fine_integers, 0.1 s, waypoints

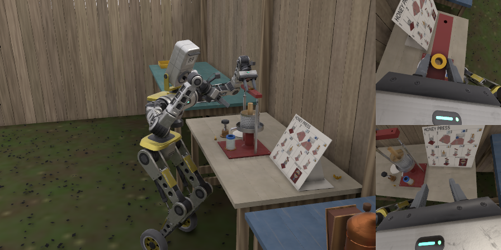R 477 -188 426, 38 65 -66, 87 -50 0, 52. L 408 273 386, 49 -48 -73, -70 -71 0, 40. Base. Camera 1343 -1747 946, -54 77 -33, 83 56 -3
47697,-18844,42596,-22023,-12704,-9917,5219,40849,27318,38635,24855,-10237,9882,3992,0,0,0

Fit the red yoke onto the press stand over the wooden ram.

47645,-18937,42608,-22051,-12706,-9867,5219,40637,27214,38423,24805,-10231,9886,30,-10,0,1
